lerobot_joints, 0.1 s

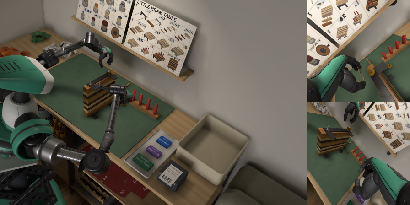R joints 108 55 -66 106 96 -81 10, 540 -146 1119, 0 0 -100, 73 68 -1, 10, tips 18 29 106, 18 65 108, 7 44 74, -10 40 66, -21 40 60. L joints 94 37 -47 95 49 -111 52, 621 209 1123, 0 0 -100, -96 -29 0, 40, tips 15 -19 125, 23 -74 125, 6 -75 125, -10 -40 66, -22 -39 60. Torso joints 210. Base. Camera -47 -1159 2232, 46 58 -67, 85 -51 14
{"right_j1.pos": 107.8, "right_j2.pos": 55.3, "right_j3.pos": -65.7, "right_j4.pos": 105.6, "right_j5.pos": 95.9, "right_j6.pos": -81.0, "right_j7.pos": 10.0, "right_grip.pos": 11, "right_thumb_x.pos": 17.9, "right_thumb_y.pos": 29.1, "right_thumb_z.pos": 106.5, "right_index_x.pos": 17.8, "right_index_y.pos": 64.9, "right_index_z.pos": 108.2, "right_middle_x.pos": 6.6, "right_middle_y.pos": 43.6, "right_middle_z.pos": 74.4, "right_ring_x.pos": -9.8, "right_ring_y.pos": 40.4, "right_ring_z.pos": 65.8, "right_little_x.pos": -21.2, "right_little_y.pos": 39.5, "right_little_z.pos": 59.6, "left_j1.pos": 94.0, "left_j2.pos": 37.4, "left_j3.pos": -46.8, "left_j4.pos": 95.1, "left_j5.pos": 48.9, "left_j6.pos": -110.5, "left_j7.pos": 51.5, "left_grip.pos": 42, "left_thumb_x.pos": 15.2, "left_thumb_y.pos": -19.1, "left_thumb_z.pos": 124.6, "left_index_x.pos": 23.5, "left_index_y.pos": -73.9, "left_index_z.pos": 125.4, "left_middle_x.pos": 6.4, "left_middle_y.pos": -74.6, "left_middle_z.pos": 124.8, "left_ring_x.pos": -9.9, "left_ring_y.pos": -40.3, "left_ring_z.pos": 65.7, "left_little_x.pos": -21.6, "left_little_y.pos": -39.1, "left_little_z.pos": 59.7, "t1.pos": 209.6, "forward.pos": 0.0, "left.pos": 0.0, "turn_left.pos": 0.0}

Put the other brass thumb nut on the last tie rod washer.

{"right_j1.pos": 108.0, "right_j2.pos": 55.6, "right_j3.pos": -65.5, "right_j4.pos": 106.3, "right_j5.pos": 96.0, "right_j6.pos": -81.1, "right_j7.pos": 10.4, "right_grip.pos": 11, "right_thumb_x.pos": 17.9, "right_thumb_y.pos": 29.1, "right_thumb_z.pos": 106.5, "right_index_x.pos": 17.8, "right_index_y.pos": 64.8, "right_index_z.pos": 108.2, "right_middle_x.pos": 6.6, "right_middle_y.pos": 43.6, "right_middle_z.pos": 74.5, "right_ring_x.pos": -9.8, "right_ring_y.pos": 40.4, "right_ring_z.pos": 65.8, "right_little_x.pos": -20.9, "right_little_y.pos": 39.7, "right_little_z.pos": 59.6, "left_j1.pos": 94.0, "left_j2.pos": 37.8, "left_j3.pos": -46.5, "left_j4.pos": 95.0, "left_j5.pos": 49.1, "left_j6.pos": -110.9, "left_j7.pos": 51.8, "left_grip.pos": 42, "left_thumb_x.pos": 15.6, "left_thumb_y.pos": -19.6, "left_thumb_z.pos": 124.6, "left_index_x.pos": 23.4, "left_index_y.pos": -73.9, "left_index_z.pos": 125.3, "left_middle_x.pos": 6.3, "left_middle_y.pos": -74.6, "left_middle_z.pos": 124.8, "left_ring_x.pos": -9.9, "left_ring_y.pos": -40.3, "left_ring_z.pos": 65.8, "left_little_x.pos": -21.4, "left_little_y.pos": -39.1, "left_little_z.pos": 59.8, "t1.pos": 209.6, "forward.pos": 0.6, "left.pos": -24.3, "turn_left.pos": 4.7}
